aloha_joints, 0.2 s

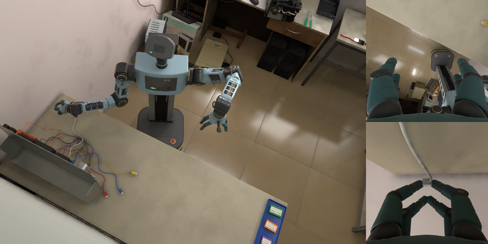R joints 3 5 58 108 -45 -81 -37, 174 -690 73, -37 -73 -57, 89 -45 0, 12, tips 18 -13 130, 19 14 131, -19 6 130, -19 -4 130. L joints 153 40 -129 74 -50 109 -65, 454 298 461, 0 0 -100, 0 -100 0, 112, tips 19 66 131, 19 -66 131, -19 -66 131, -19 66 131. Torso joints 645. Base. Camera 1098 37 1730, -46 7 -89, -2 100 8
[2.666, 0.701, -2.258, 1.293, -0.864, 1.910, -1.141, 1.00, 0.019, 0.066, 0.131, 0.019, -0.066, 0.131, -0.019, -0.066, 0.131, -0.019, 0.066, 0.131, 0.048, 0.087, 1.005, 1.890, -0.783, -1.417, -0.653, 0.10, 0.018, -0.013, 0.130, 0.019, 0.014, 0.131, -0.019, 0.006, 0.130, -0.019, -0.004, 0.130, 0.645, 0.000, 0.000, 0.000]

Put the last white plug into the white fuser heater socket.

[2.667, 0.701, -2.258, 1.293, -0.865, 1.910, -1.141, 1.00, 0.019, 0.066, 0.131, 0.019, -0.066, 0.131, -0.019, -0.066, 0.131, -0.019, 0.066, 0.131, -0.005, 0.062, 0.965, 2.020, -0.673, -1.370, -0.781, 0.00, 0.018, 0.005, 0.122, 0.019, -0.016, 0.114, -0.019, -0.020, 0.113, -0.019, 0.022, 0.113, 0.645, 0.000, 0.000, 0.000]
